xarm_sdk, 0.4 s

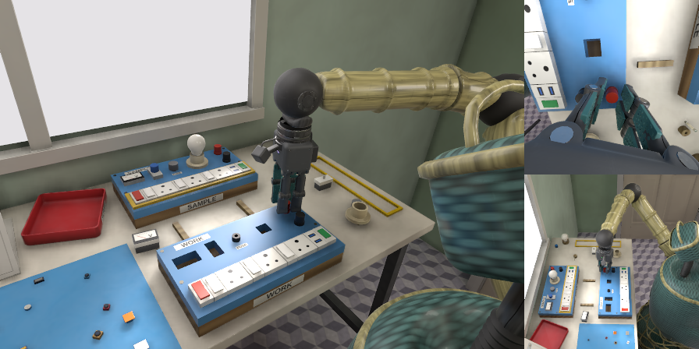R 480 63 76, 1 0 -100, 100 -7 1, 27. Camera -81 334 509, 80 -30 -52, -32 -94 5
arm.set_servo_cartesian([479.6, 62.5, 75.7, 179.6, 0.1, 85.8])
arm.set_gripper_position(207)

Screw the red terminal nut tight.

arm.set_servo_cartesian([480.1, 62.4, 75.3, 179.8, 0.2, 119.5])
arm.set_gripper_position(70)
